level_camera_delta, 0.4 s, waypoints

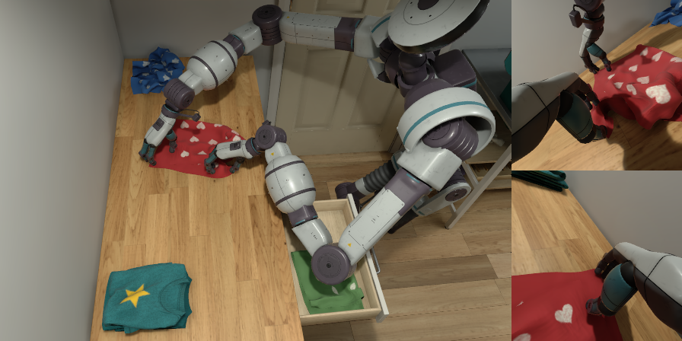R -285 1199 990, 0 100 0, -75 0 -66, 64, tips 21 16 153, 30 101 154, 6 100 154. L -55 1191 931, -21 98 0, 98 21 2, 52, tips 23 -23 153, 30 -95 155, 5 -95 155. Base. Camera 2019, 4 79 61, 100 -5 0

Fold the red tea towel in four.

R504503504500500500546t501473499i500515501m500523500 L502502487499502501501t498502501i500500500m500500500 B500500500
